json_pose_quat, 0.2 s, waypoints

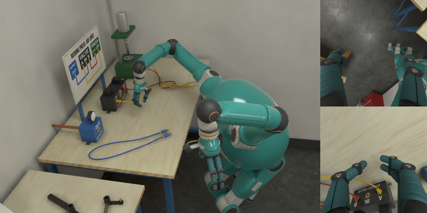R 428 -355 927, 5 -7 -100, 81 58 0, 30, tips 0 -24 145, 12 23 147, -12 23 146. L 346 516 1185, 0 0 -100, 0 -100 0, 126, tips 0 75 145, 12 -74 147, -12 -74 147. Base. Camera 621 1265 1989, -15 -81 -56, -97 24 -10
{"right": {"position": [0.428, -0.355, 0.927], "rotation": [0.036, 0.458, 0.888, -0.021], "gripper": 0.030, "thumb": [0.000, -0.024, 0.145], "index": [0.012, 0.023, 0.147], "middle": [-0.012, 0.023, 0.146]}, "left": {"position": [0.346, 0.516, 1.185], "rotation": [0.000, -1.000, 0.000, 0.000], "gripper": 0.126, "thumb": [0.000, 0.075, 0.145], "index": [0.012, -0.074, 0.147], "middle": [-0.012, -0.074, 0.147]}, "base": [0.000, 0.000, 0.000]}

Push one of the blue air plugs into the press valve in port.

{"right": {"position": [0.406, -0.284, 0.925], "rotation": [0.026, 0.770, 0.637, -0.035], "thumb": [0.000, -0.026, 0.145]}}
